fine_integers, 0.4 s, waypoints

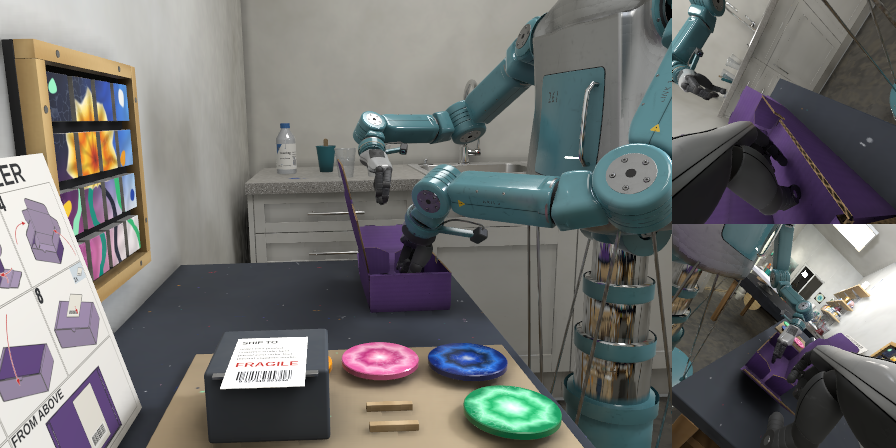R 403 -267 126, 2 21 -98, 11 97 21, 29, tips 16 16 107, 16 78 107, 6 44 74. L 426 -4 17, 29 -6 -96, 15 99 -1, 16, tips 13 -27 123, 14 -74 125, 6 -43 72. Base. Camera 690 958 322, -14 -97 -18, -99 15 -2
40263,-26743,12643,1715,31129,3318,2927,1561,1647,10670,1595,7778,10729,597,4371,7439,42570,-366,1654,2180,28373,-501,1646,1276,-2702,12306,1391,-7404,12466,636,-4293,7233,0,0,0

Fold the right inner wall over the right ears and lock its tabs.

39952,-30971,10476,1717,31172,3242,2887,1550,1630,10649,1578,7790,10731,598,4372,7450,42404,145,419,2263,28529,-287,2341,1489,-1959,12474,1492,-7285,12566,632,-4307,7261,5,1,3
